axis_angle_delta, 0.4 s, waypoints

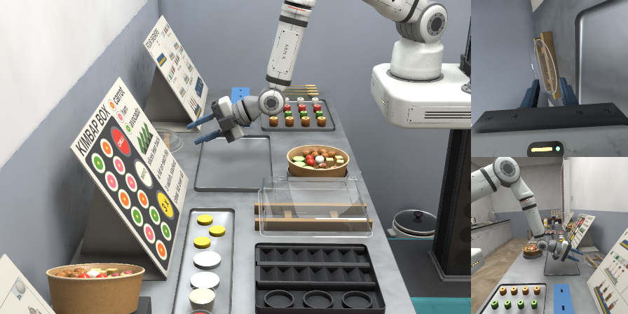R 696 258 57, 91 0 -41, -41 5 -91, 36. Base. Camera 558 1808 664, 2 -92 -40, -100 -2 0

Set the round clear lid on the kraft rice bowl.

position: 3.4 0.1 -1.5; rotation: -0.52 -0.16 0.84 3.0
